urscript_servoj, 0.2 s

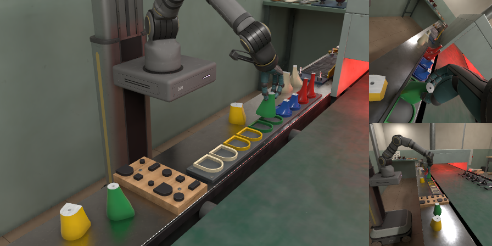R joints 31 39 17 85 29 64 -110, 512 -38 860, 0 -1 -100, 19 98 -1, 21, tips 13 23 104, 20 56 105, 5 56 105. Torso joints 482. Base. Camera 959 -1006 1277, -56 70 -44, 78 62 0
servoj([0.5336, 0.6818, 0.3054, 1.4842, 0.4995, 1.1162, -1.9150])
rq_move(189)
set_thumb([0.013, 0.023, 0.104])
set_index([0.020, 0.056, 0.105])
set_middle([0.005, 0.056, 0.105])
set_torso([0.482])
set_base([0.000, 0.000, 0.0000])

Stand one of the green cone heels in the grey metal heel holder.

servoj([0.4672, 0.7645, 0.3261, 1.3664, 0.4350, 1.1962, -1.9479])
rq_move(236)
set_thumb([0.014, 0.037, 0.100])
set_index([0.019, 0.050, 0.103])
set_middle([0.005, 0.048, 0.102])
set_base([0.000, 0.000, 0.0001])
